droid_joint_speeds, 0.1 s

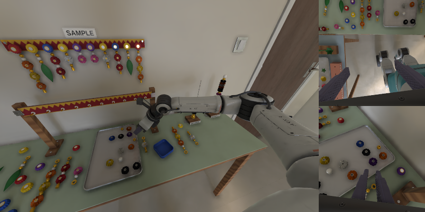R joints 82 45 -91 101 -108 51 -159, 576 -109 76, 44 38 -81, 65 -76 -1, 20. L joints 1 129 44 116 -34 103 -132, 260 267 378, 0 0 -100, 0 -100 0, 128. Torso joints 303. Head -26 33. Camera 150 -38 511, 75 -36 -55, -43 -90 0

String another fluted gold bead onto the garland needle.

[-0.08, -0.22, -0.02, -0.19, 0.02, -0.11, -0.20, 0.84, 0.00, 0.00, 0.00, 0.00, 0.00, 0.00, 0.00, 0.00, 0.000, 0.00, 0.00]
